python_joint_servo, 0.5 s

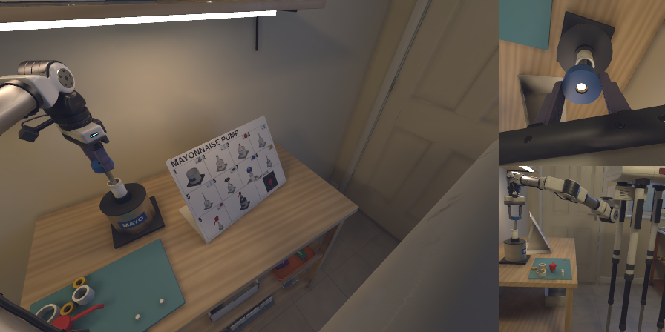R joints -43 112 90 75 68 96 -149, 825 34 281, 0 -1 -100, 90 44 -1, 48. Torso joints 687. Base. Camera 239 -49 638, 62 -44 -65, -58 -82 0
arm.servo_j([-0.753, 1.960, 1.567, 1.305, 1.185, 1.670, -2.601])
arm.gripper.move(0.048)
torso.move(0.687)
base.move(0.000, 0.000, 0.000)

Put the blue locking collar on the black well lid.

arm.servo_j([-0.758, 1.949, 1.575, 1.323, 1.194, 1.652, -2.609])
arm.gripper.move(0.038)
